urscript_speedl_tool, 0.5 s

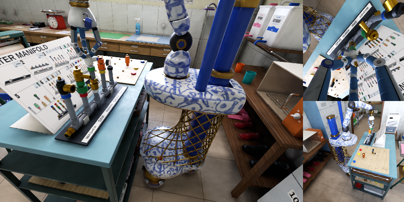R -235 173 540, -4 100 0, -100 -4 -4, 15, tips 0 -13 144, 18 8 146, -12 8 145. Base. Camera 1235, 3 58 82, 100 -6 0

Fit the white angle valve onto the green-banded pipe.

speedl(in_tool([0.002, -0.001, -0.010, 0.00, 0.00, 0.00]), a=5)
rq_move(208)
set_thumb([0.000, 0.000, 0.000])
set_index([-0.002, 0.003, 0.000])
set_middle([0.000, 0.000, 0.000])
set_base([0.000, 0.000, 0.000])
